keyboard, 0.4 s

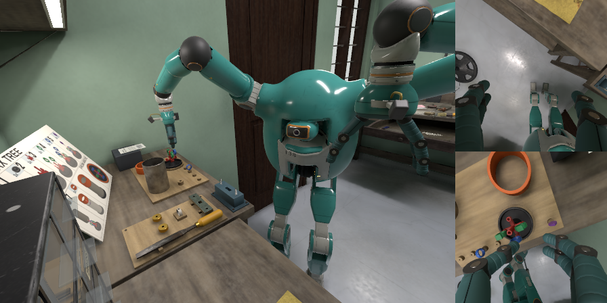R -276 309 901, -1 100 0, -26 0 97, 37, tips 0 -28 145, 12 27 146, -12 26 147. L 273 199 380, 0 100 0, -91 0 41, 126, tips 0 75 145, 12 -74 147, -12 -74 147. Base. Camera 415, -3 38 92, 100 8 0

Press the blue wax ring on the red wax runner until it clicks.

R> f2 x1
